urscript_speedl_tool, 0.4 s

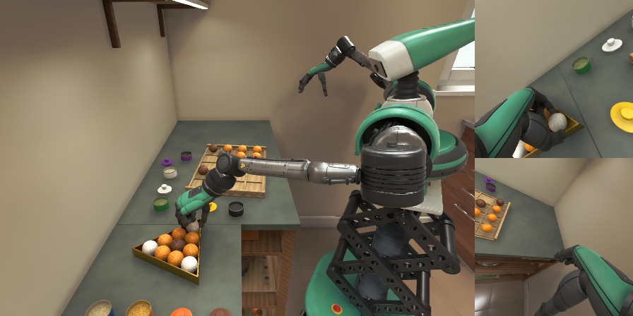R 342 294 1174, 0 100 0, -84 0 54, 96, tips 15 -12 123, 21 106 124, 4 106 125, -13 107 122, -28 104 102. L -129 500 544, -5 100 0, 100 5 8, 19, tips 15 -23 124, 15 -70 125, 6 -44 68, -10 -41 61, -21 -40 55. Camera 544, 0 47 88, 100 1 0

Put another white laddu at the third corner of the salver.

speedl(in_tool([0.000, 0.000, 0.000, 0.00, 0.00, 0.00]), a=5) # right
rq_move(0) # right
set_thumb([0.000, 0.000, 0.000]) # right
set_index([0.000, 0.000, 0.000]) # right
set_middle([0.000, 0.000, 0.000]) # right
set_ring([0.000, 0.000, 0.000]) # right
set_little([0.000, 0.000, 0.000]) # right
speedl(in_tool([0.000, -0.001, -0.009, 0.00, 0.00, 0.00]), a=5) # left
rq_move(201) # left
set_thumb([0.000, 0.012, 0.001]) # left
set_index([0.000, -0.012, 0.002]) # left
set_middle([0.000, 0.000, 0.000]) # left
set_ring([0.000, 0.000, 0.000]) # left
set_little([0.000, 0.000, 0.000]) # left
